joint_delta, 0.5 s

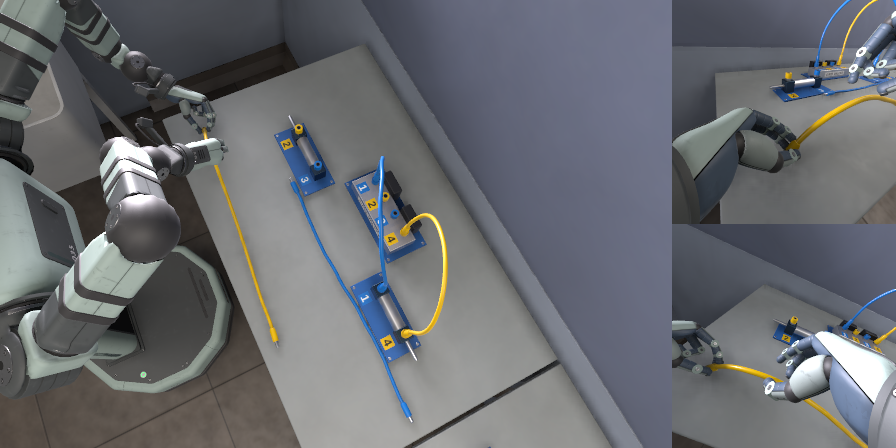R joints 125 -7 68 113 57 22 48, 426 128 110, 5 45 -89, 99 -14 -1, 18, tips 15 21 103, 16 62 106, 4 40 85, -9 36 49. L joints 120 33 -26 113 -68 -2 -24, 431 236 31, -6 -78 -63, -100 7 0, 8, tips 13 -30 104, 20 -50 105, 6 -50 105, -8 -35 48. Torso joints 658. Base. Camera 452 -400 1009, 17 26 -95, 91 -42 5

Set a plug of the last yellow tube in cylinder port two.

R500500500500500500500563t498469500i505527498m501549520r500498506 L500500500500500500500492t502482493i498509497m499509496r500499499 B500500500
